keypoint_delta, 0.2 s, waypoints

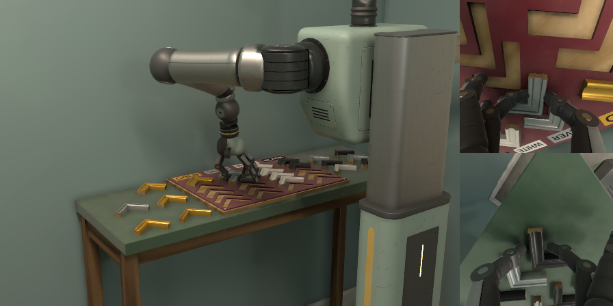R 527 611 2044, -10 100 -1, -20 -3 -98, 30, tips 0 -25 145, 23 103 129, 0 23 147, -23 103 129. L 7 601 1805, 8 99 12, -98 5 21, 20, tips 0 19 144, 23 -78 145, 0 -18 146, -23 -78 145. Base. Camera 636, 0 28 96, 100 1 0

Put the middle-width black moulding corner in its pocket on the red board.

R500503500501500505499500496t500499500i500500500m500501500r500500500 L502503497511497501482500507t500480491i500500500m500531485r500500500 B500500500
